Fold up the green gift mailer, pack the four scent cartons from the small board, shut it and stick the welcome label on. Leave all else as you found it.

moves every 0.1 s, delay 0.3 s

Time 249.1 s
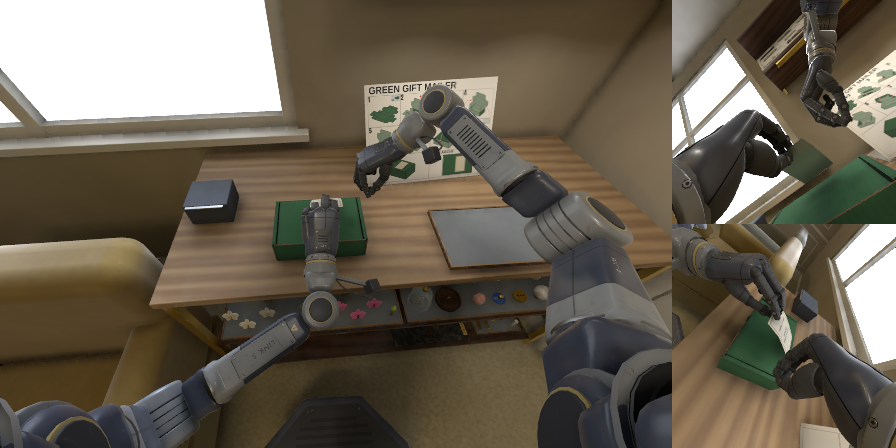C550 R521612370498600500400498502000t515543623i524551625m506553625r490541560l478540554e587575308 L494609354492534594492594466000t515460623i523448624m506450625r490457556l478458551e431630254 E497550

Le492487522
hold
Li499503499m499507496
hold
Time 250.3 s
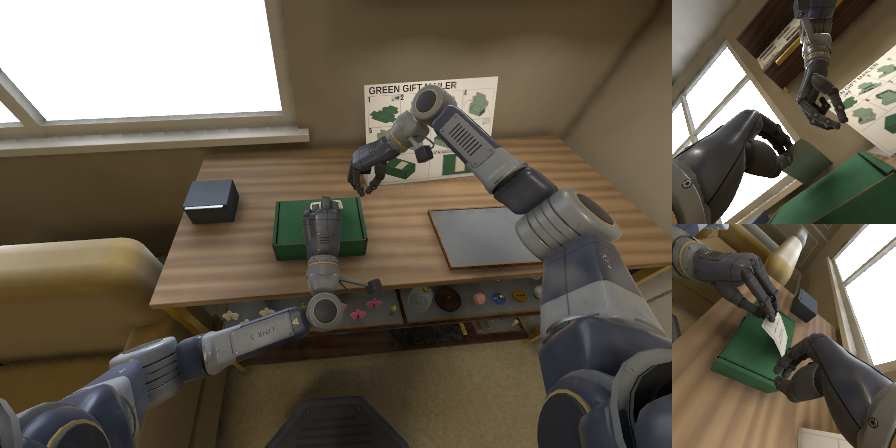C550 R517613372498600500400498502007t516536624i525558626m507559625r490541562l478540556e584575310 L495611354488534593493593465000t515460623i523448624m506450625r490457556l478458551e423622270 E497550

R495500499 L500509498499499500500
R489502498r500499501l501499500 L500509497497499500500
R481505498l501499500 L500509496495500500500
R476507498 L500509495493501500500
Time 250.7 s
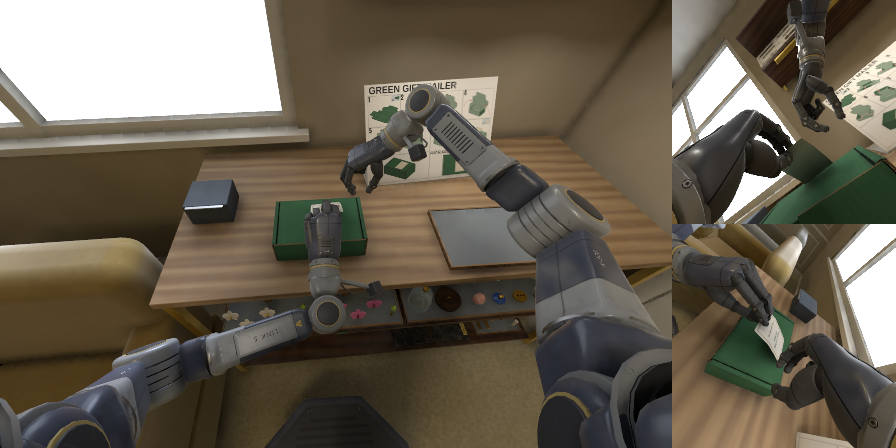C550 R515614373498600500400498501024t515527624i524566626m506566625r490541565l478540559e581575311 L495614354487534593493593465000t515460623i523448624m506450625r490457556l478458551e424622270 E497550

R475506498l500500501e486499505 L499509495492500499500
R475506498 L500510495492500499500
R476506499 L500510495493500500500
R476507498 L500509495493500500500
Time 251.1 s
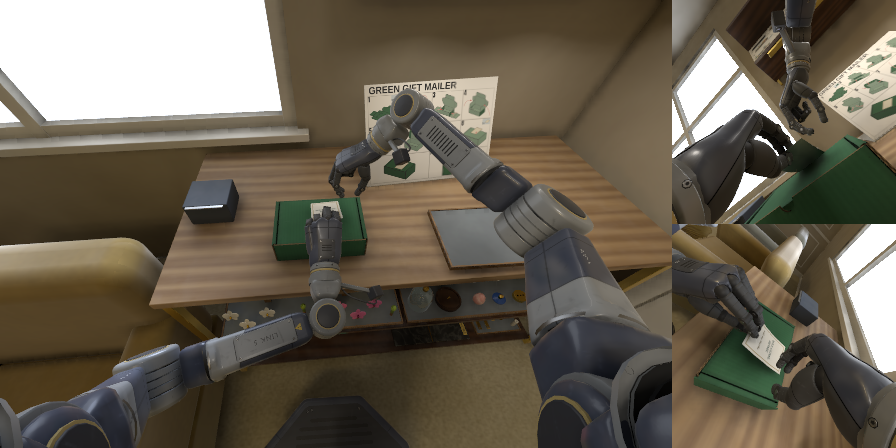C550 R507616373498600500400498501024t515527624i523566626m506566625r490540566l479539559e577576312 L495619352487542590493590457000t515460623i523448624m506450625r490457556l478458551e425623268 E497550

R477507498 L500509495493500499500
R484513498
R492518499 L500501498
R497517499
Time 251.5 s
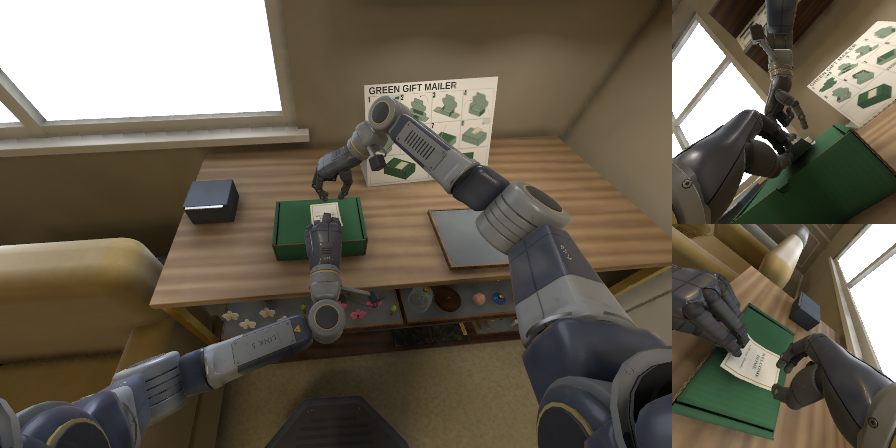C550 R496619372498600500400498501024t515527624i523566626m506566625r490540566l478539560e570576314 L495624350487552584494585447000t515460623i523448624m506450625r490457556l478458551e425625265 E497550

R499513499
R500512499
R501513498e500503499
R501514498
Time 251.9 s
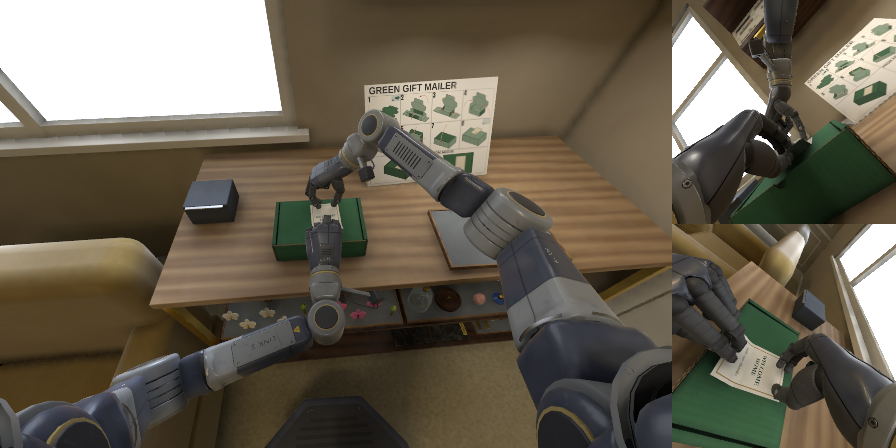C550 R493625372498600500400498502024t515527624i523566626m506566625r490540566l478539560e566579314 L495625350488554583494583445000t515460623i523448624m506450625r490457556l478458551e426625264 E497550

Rt500500501
Rt501504499i500497499m500498499r500500499l501500499 L500500500499500500500
Rt501509498i500495498m500495498r500500497l501500497 L500500500
Rt501513497i499493498m500494498
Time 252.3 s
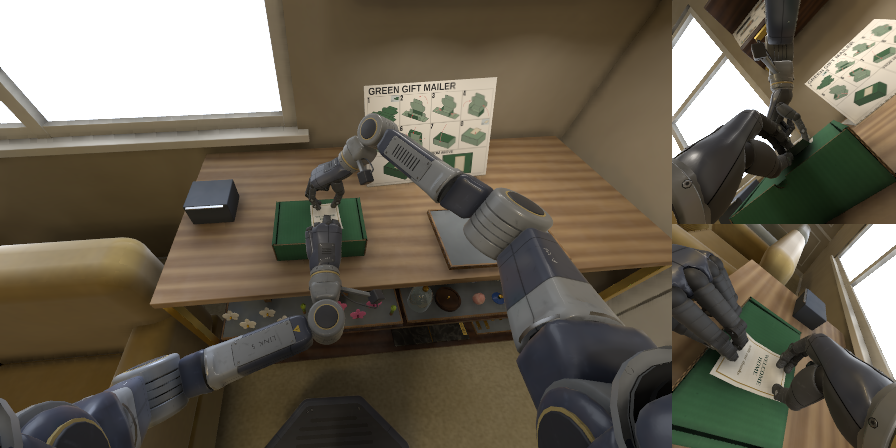C550 R493627373498600501400498502024t514527624i523566625m506566625r490540566l478539560e566579315 L495625351488554584494584445000t515460623i523448624m506450625r490457556l478458551e425625265 E497550

Rt502516496i499493498m500494498r500500497l501500497 Lt499493498i500503499m499505497
R498512498t501516496i499495499r500500497l500500498 L499499500t500497499i500501500m500502499
Rt501510498i500498500l500500498 L499498501t500501500i500499500m500499500
Rt500500501i501503502m500502501r500500497l500500498 L499497501t500502500i500498500m500498500
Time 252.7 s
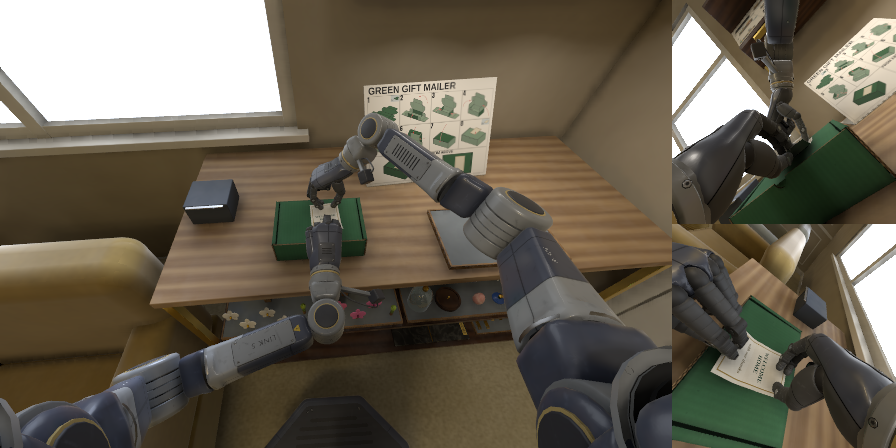C550 R493627373499600501400499502015t515531622i523560624m506561623r490540563l479540557e566579315 L495625351488554583494583445000t514460623i523448624m506450625r490457556l478458551e425625265 E497550

Rt499494503i501507503m500505503l500501498 L499497500t499503500i500496500m500496500
Rt499492503i501509503m500506503r500501497l500501498 L499497500t499504500i500495500m500495500
Rt499490504m500506503 L499497500t499507500i500494501m500490501r500500503l501502502
Rt499489504i501510503m501507503r500502500 L500497497t499507500i500495501r500501504l500501503
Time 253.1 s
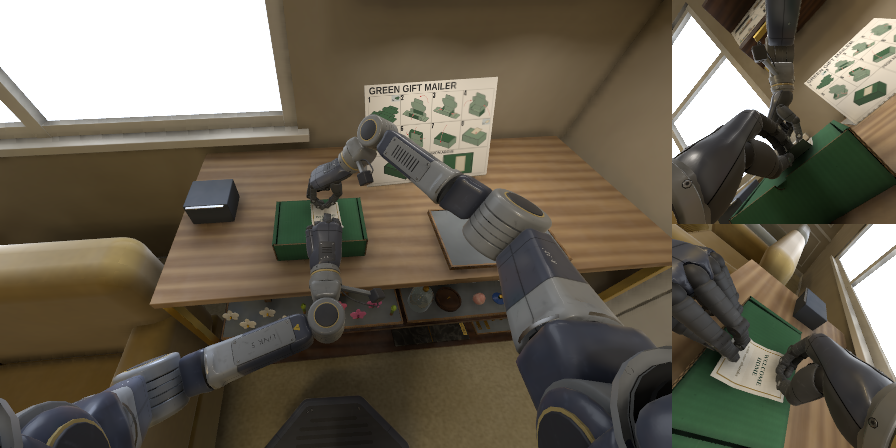C550 R492628373498600500400498502000t517543620i522554621m506557621r490540560l479540555e566579315 L495624351488554583494583445000t515462624i523447625m506449625r490457556l478458551e426625265 E497550

Rt499488504l500500501 L500498494t499506500r500502507l501502506e499499500
Rt499487504r500500503l500500502 L500498491t498503500i500498500m500498500r500501504l500501504e498500499
Rm500506503l501499503 L501497489r500499503l500500503
Rr500499503 L502497489r500500502l500500502
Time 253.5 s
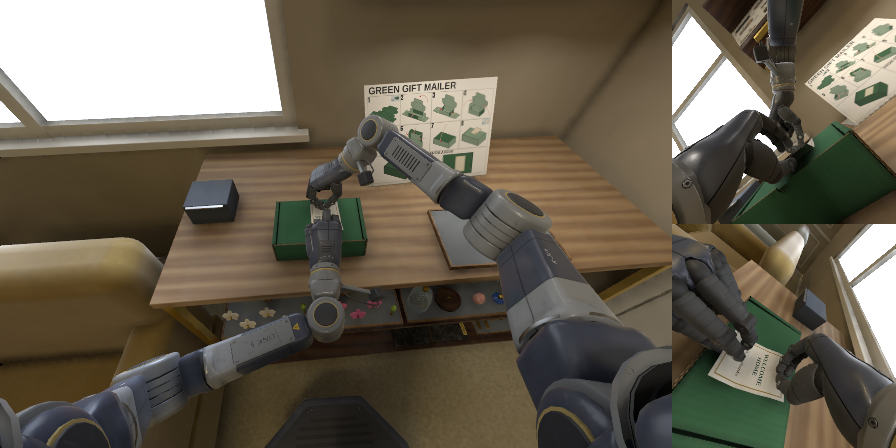C550 R492628373497600500400497502000t517542620i522557622m506559622r490542558l478541553e566580315 L495623350488554583494583445017t516471624i523440625m506439625r490458559l478460554e426625265 E497550

Rt497489503i501506502l500499502 L503497490t499499499r500500502
Rr500500502 L502498492t499497499
Rl500500502 Lr500501501l501500501
Rr500500502 Lt499496499r500501501
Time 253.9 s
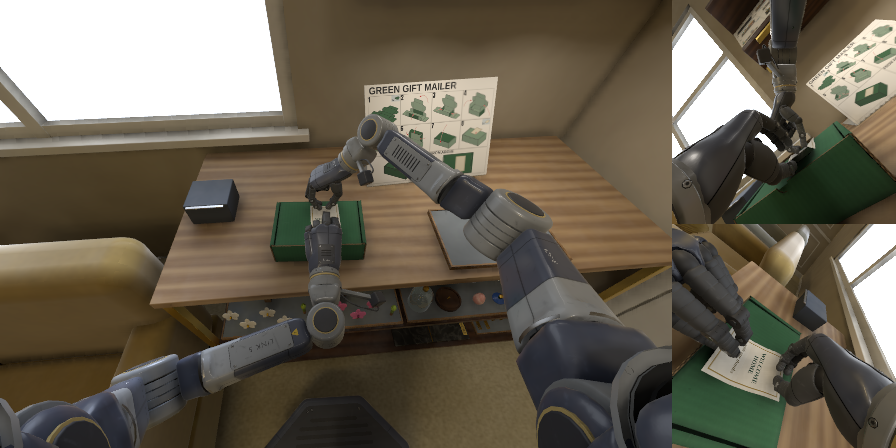C550 R492627372497600500400497501008t519538621i523561623m506562623r490541562l479540556e566580315 L495623348487554583494583445022t515475625i523438625m506438625r490459564l478460558e425625264 E497550

hold
L501499497t500497500
L501500496t501498500
L501500491
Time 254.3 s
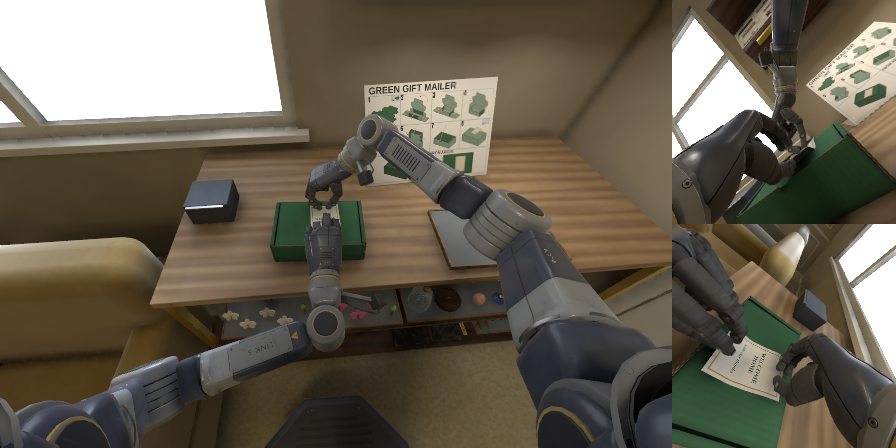C550 R492627373497600500400497501008t519538621i523561623m506562623r490541564l479539558e566580315 L495622346488554583494583445018t514471624i523438625m506438625r490460566l479461559e425625264 E497550

L500499487
L498498486
L491495487
L481493489
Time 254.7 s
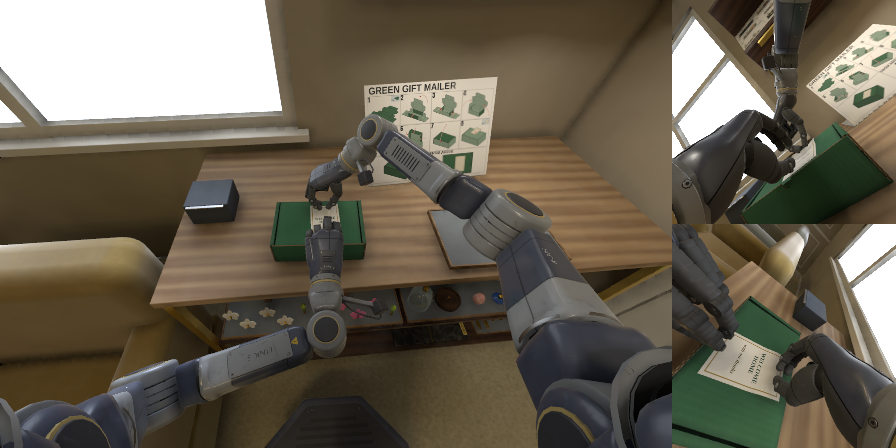C550 R492627373497600500400497501008t519538621i523561623m506562623r490541564l479539558e566580315 L496622343488554583494583445016t515469624i523438625m506438625r490460566l479461559e425626263 E497550

L473490491
L469488491
L467488492
L469489492
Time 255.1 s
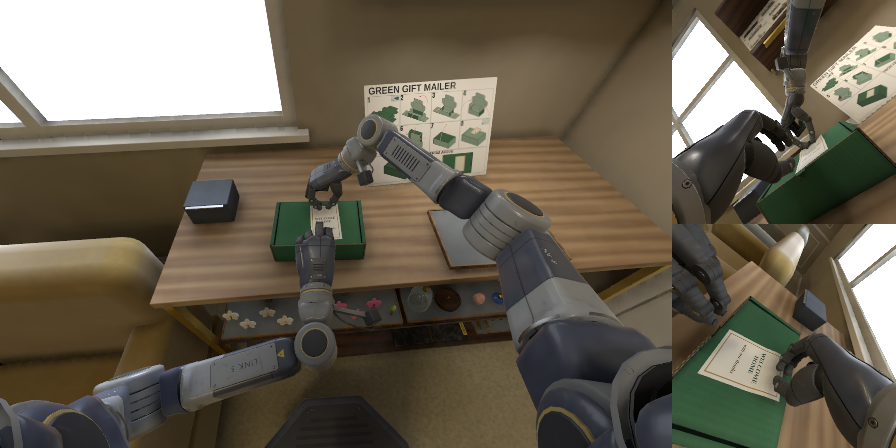C550 R492627373497600500400497501008t519538621i523561623m506562623r490541564l479539558e566580315 L490620338488554583494583445016t515469624i523438625m506438625r490460566l479461559e420625261 E497550

L481494495
hold
hold
hold
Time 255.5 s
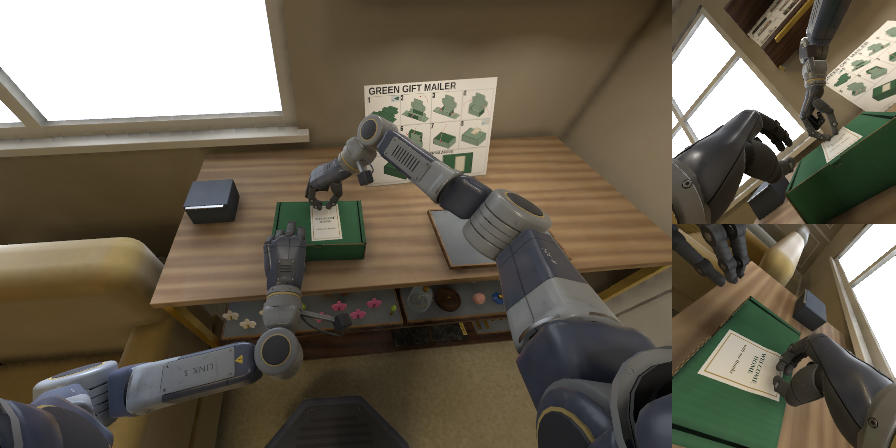C550 R492627373497600500400497501008t519538621i523561623m506562623r490541564l479539558e566580315 L477614334488554583494583445016t515469624i523438625m506438625r490460566l479461559e405617261 E497550

hold
hold
L500500501
L501500502
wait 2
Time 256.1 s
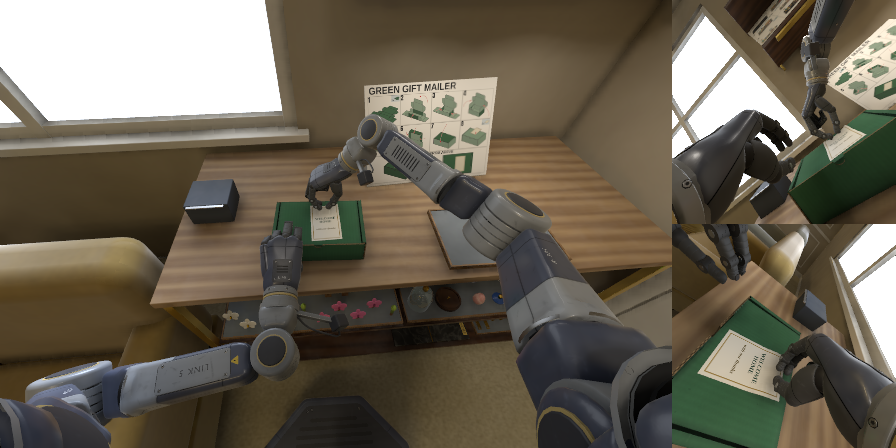C550 R492627373497600500400497501008t519538621i523561623m506562623r490541564l479539558e566580315 L476615334488554583494583445016t515469624i523438625m506438625r490460566l479461559e404616260 E497550

hold
R503501496500503499500
R504492490500505499500
R503490479500504499500
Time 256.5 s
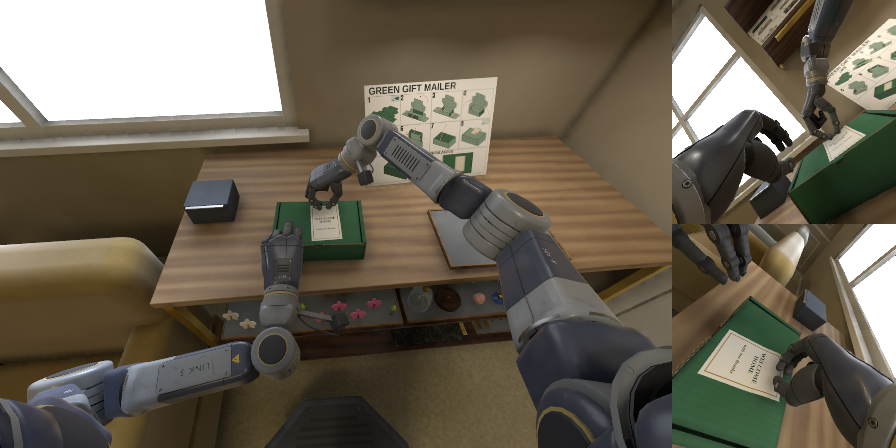C550 R492627373497600500400497501008t519538621i523561623m506562623r490541564l479539558e566580315 L476615334488554583494583445016t515469624i523438625m506438625r490460566l479461559e404616260 E497550

R502493473t499497500m500501500r500500502l500500501
R501502480t499498500m500501500
R500509492l500500501
R500513499
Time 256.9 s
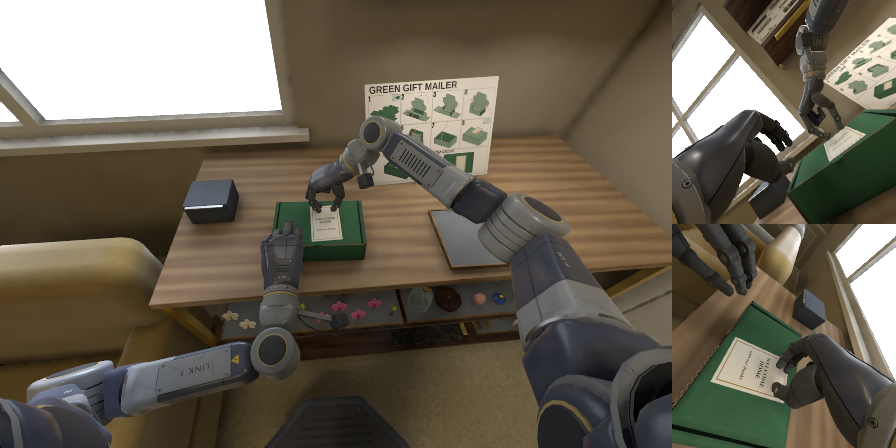C550 R493625366499600500400499507022t516529624i523565625m506565625r490541564l479539558e572580312 L477615334488555583494583445016t515469624i523438625m506438625r490460566l479461559e404616259 E497550

R500511500
R501502499e500497501
R501493497t499500501
R501491487
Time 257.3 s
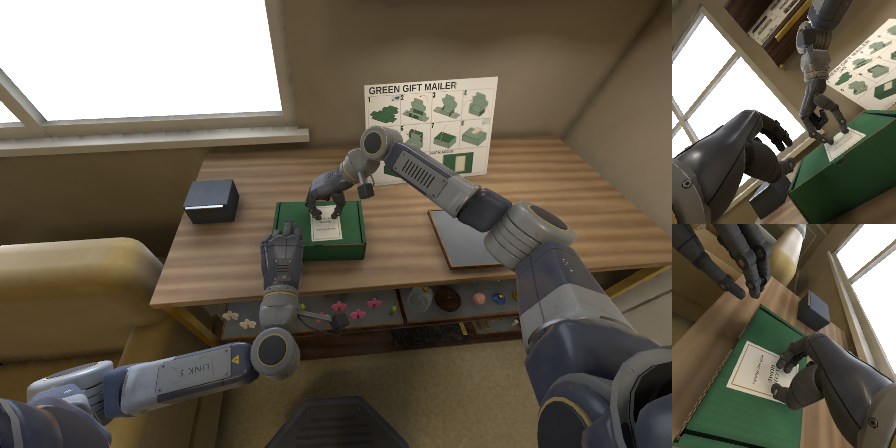C550 R493627364498600501400498507024t516527624i523565625m506566625r490541566l478539559e575583311 L476614334488554583494583445016t515469624i523438625m506438625r490460566l479461559e404616260 E497550

R501493476500500501500r500499500
R501502480
R501508492
R500513499
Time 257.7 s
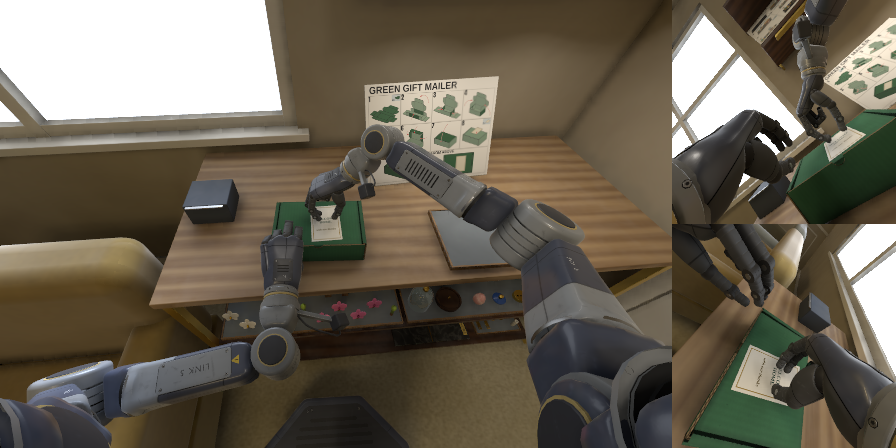C550 R494625359499600500400499507024t515527625i523565625m506566625r490541566l478539559e577582310 L477615334488555583494583444016t515469624i523438625m506438625r490460566l479461559e404616259 E497550

R500512501
R500502500
R500493497e502494502
R500490487
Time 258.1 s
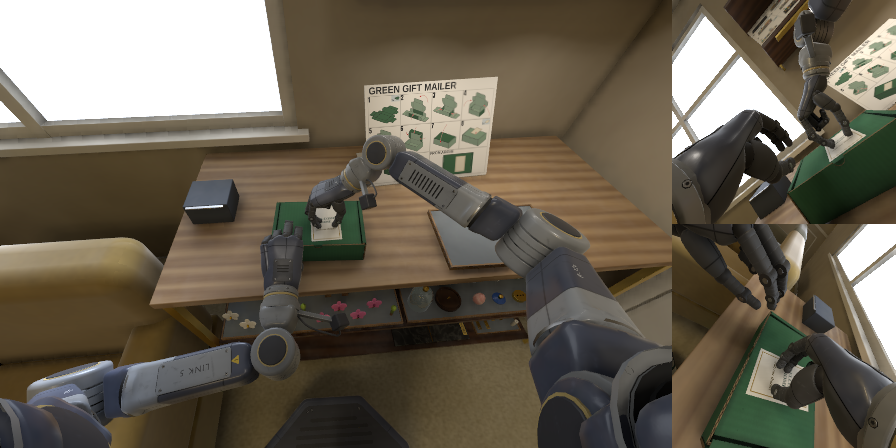C550 R494627357498600500400498507025t515526625i523565625m506566625r491540566l478539559e580585309 L476615334488554583494583445016t515469624i523438625m506438625r490460566l479461559e404616260 E497550

R501494477
R501502481
R501508492
R500512498
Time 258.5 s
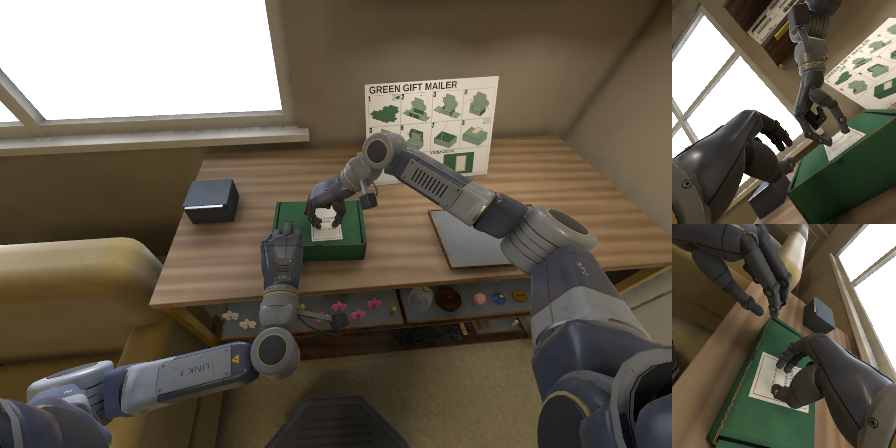C550 R494625353499600500400499507024t515527625i523565625m506566625r491540566l478539559e581583308 L477615334488555583494583444016t515469624i523438625m506438625r490460566l479461559e404616259 E497550

R500514500
R500512499
Rt500501500
hold
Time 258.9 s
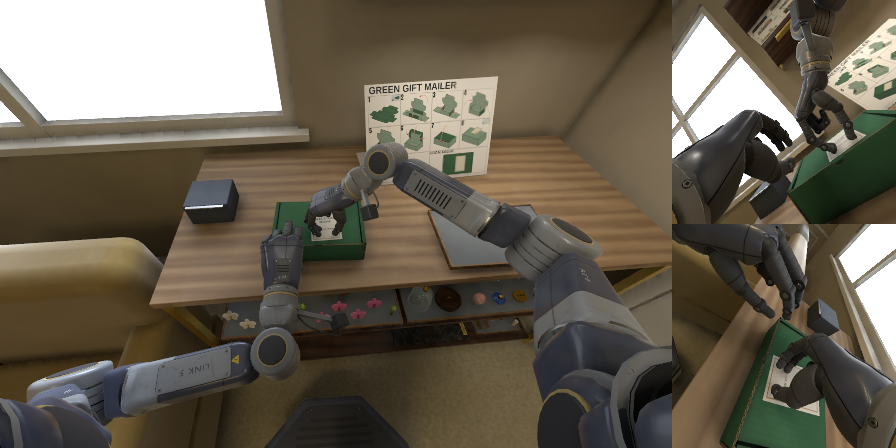C550 R494627350498600500400498507025t515526625i523565625m506566625r491540566l478539559e583586307 L476614334488554583494583445016t515469624i523438625m506438625r490460566l479461559e404616260 E497550

hold
hold
hold
R500503499t500495500i500507500m500507500 L498494505489499504500
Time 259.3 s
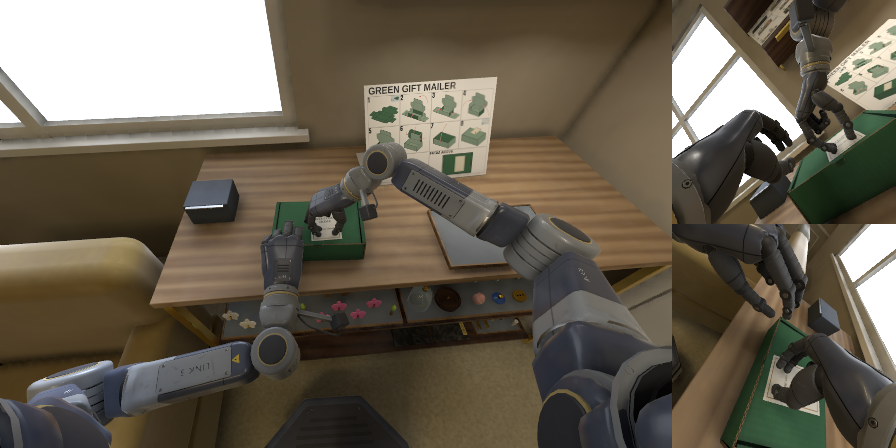C550 R494627351499600500400499507024t515527624i523565625m506566625r491540566l478539559e583585308 L476615334488554583494583445016t515469624i523438625m506438625r490460566l479461559e404616260 E497550

R501494499t500494500m500509500 L496489509477499507500e516509503
R503482499t500492500m500509500 L495488507473501506500e520508510
R506472497500501501500t500497500m500502500 L493488503473502505500e519504518
R514474489500504502500m500498500 L489489500474503503500e512496524
R523480481499507502500t500501500 L485491499474504500500e503489526
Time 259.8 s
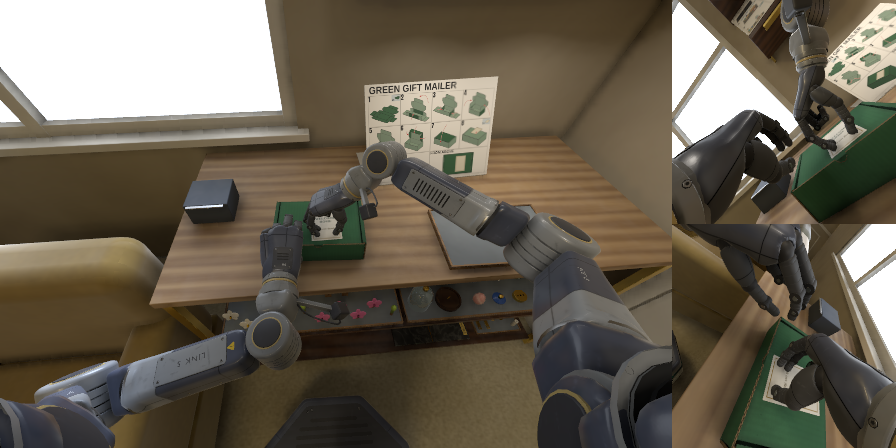C550 R494627350499600500400499507033t515523624i524571625m506572625r491540566l478539559e583585307 L475613336484567572491572431016t515469624i523438625m506438625r490460566l479461559e408618260 E497550

R530485475498509503500e535501477 L480493496475506497500e495487519
R534487473497511503500e537503470 L477493491476507494500e488488509
R536488472497513504500e536507464 L472493484478510491500
R536489471496514504500e533509460 L469494478480513488500
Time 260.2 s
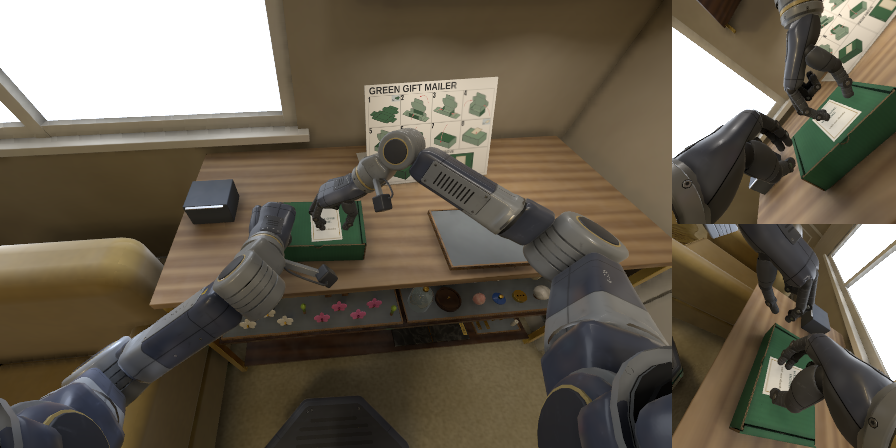C550 R499618347497600500401497511038t515520624i524572625m506573625r491540566l478539559e591582304 L471610336482587545486543411016t515469624i523438625m506438625r490460566l479461559e413617269 E497550

R537490470496515504500e531510455 L468495468485517486500
R538489470496516504500e528508451 L470494459490522486500
R537489470496518504500e524508448 L478492453498524488500
R536490469497520504500e520508443 L487492454504523491500
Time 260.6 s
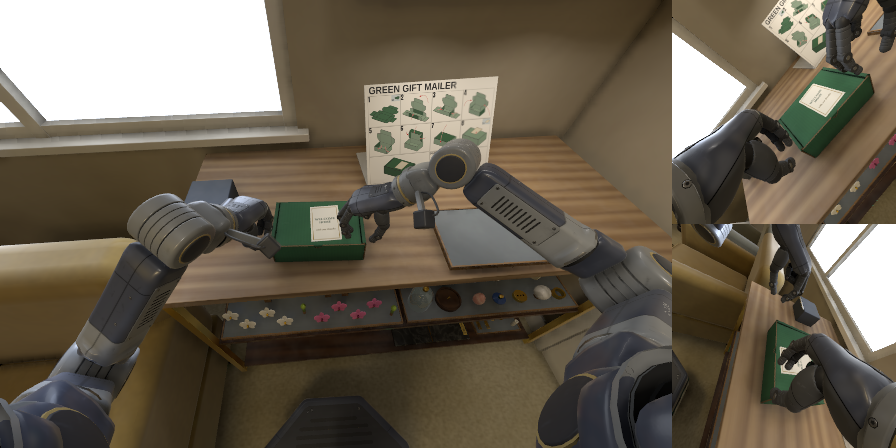C550 R515612334491599497405492531037t515521624i524572625m506572625r491540566l478539559e607585288 L459608329499599511474510404016t515469624i523438625m506438625r490460566l479461559e406614267 E497550

R535491468499521503500e515508438 L494495470503515495500e504508474
R531492468501521502500e508507438 L499499489e496499489
R519495479500513501500e503505460 L500501498e495497497
Le498499500
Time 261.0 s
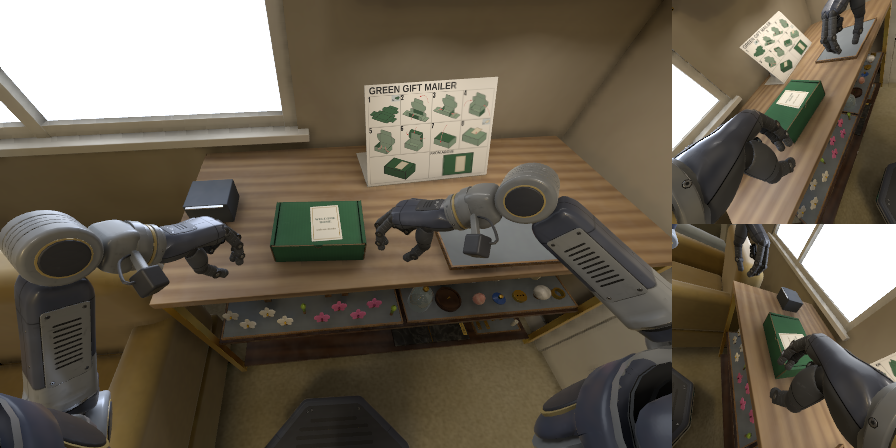C550 R529607323484599496416488553037t515521624i524572625m506572625r491540566l478539559e618589264 L450605312516599503448511415016t515469624i523438625m506438625r490460566l479461559e406621248 E497550

R500500500499500499500
R500500500500500499500
hold
hold
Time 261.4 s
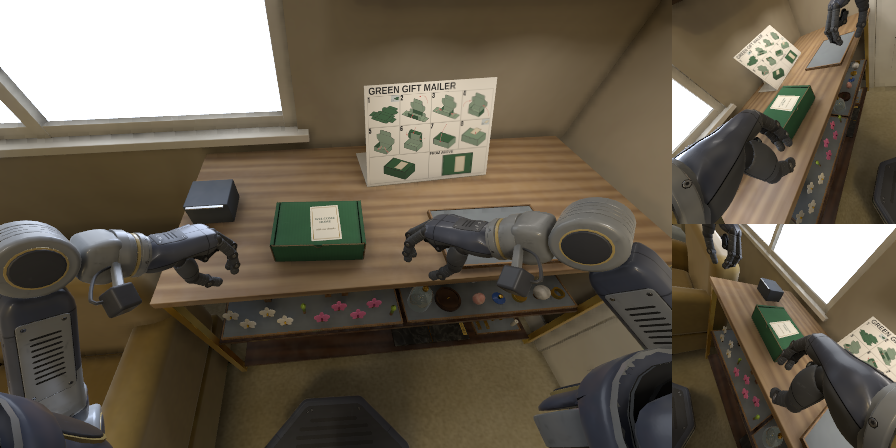C550 R540604313480598501432485571037t515521624i524572625m506572625r491540566l478539559e620591247 L449604308519598503441514420016t515469624i523438625m506438625r490460566l479461559e405620246 E497550

hold
R499500500 L500500498
hold
L500500498
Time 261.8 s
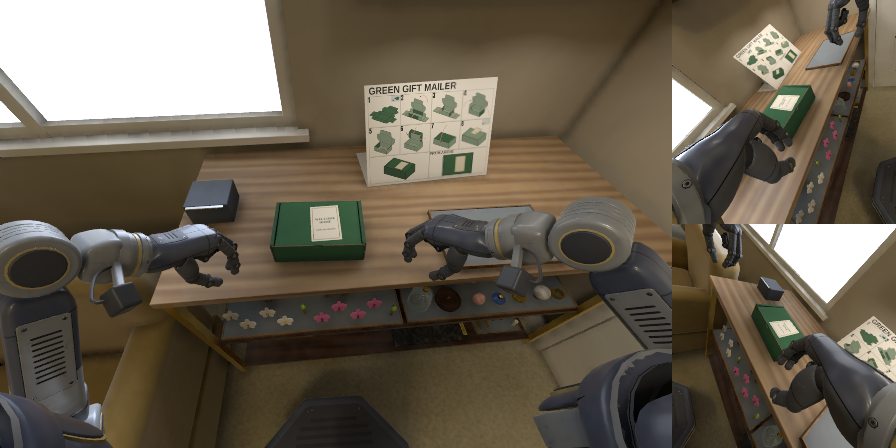C550 R540605313481598500431486571037t515521624i524572625m506572625r491540566l478539559e620591247 L449605307519598503441513420016t515469624i523438625m506438625r490460566l479461559e405620246 E497550

hold
hold
hold
hold
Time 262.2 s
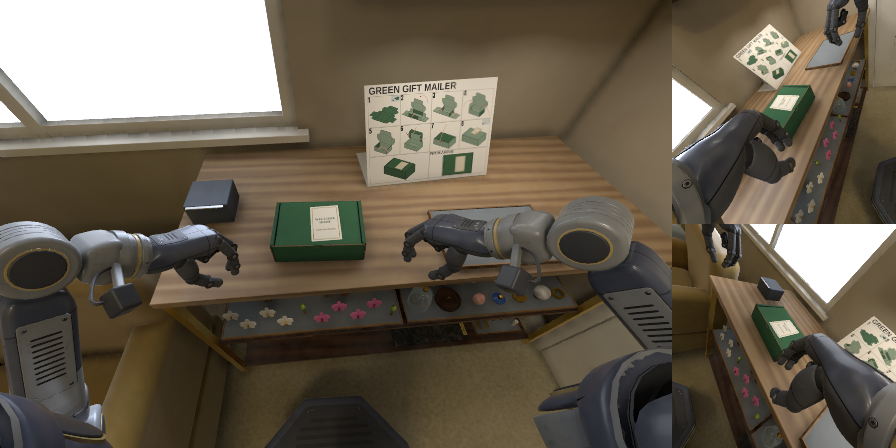C550 R540605313481598500431486571037t515521624i524572625m506572625r491540566l478539559e620591247 L450605307519598503441513420016t515469624i523438625m506438625r490460566l479461559e405620245 E497550

hold
hold
hold
hold
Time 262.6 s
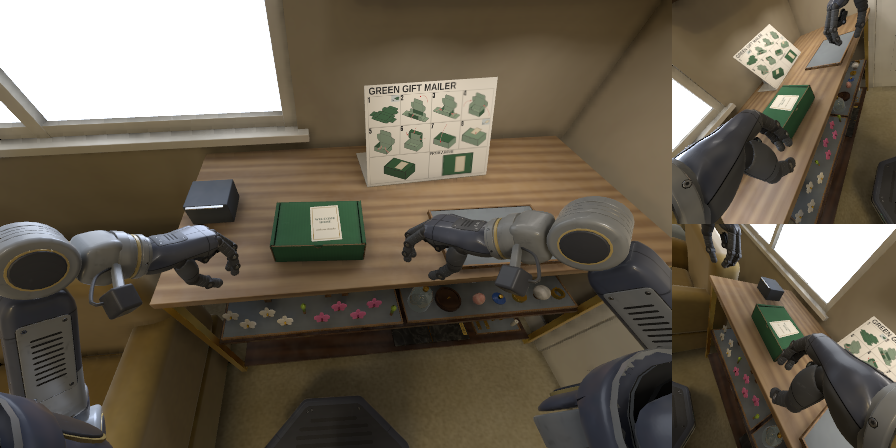C550 R540605313481598500431486571037t515521624i524572625m506572625r491540566l478539559e620591247 L450605307519598503441513420016t515469624i523438625m506438625r490460566l479461559e405620245 E497550

hold
hold
hold
hold
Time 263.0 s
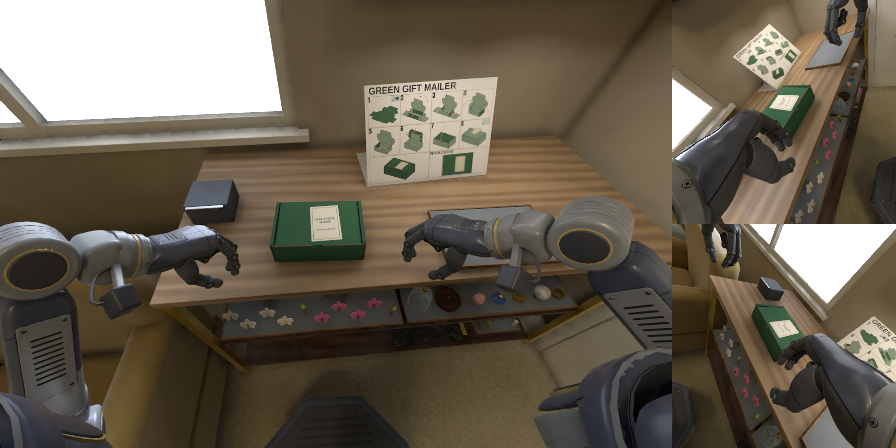C550 R540605313481598500431486571037t515521624i524572625m506572625r491540566l478539559e620591247 L450605307519598503441513420016t515469624i523438625m506438625r490460566l479461559e405620245 E497550

done
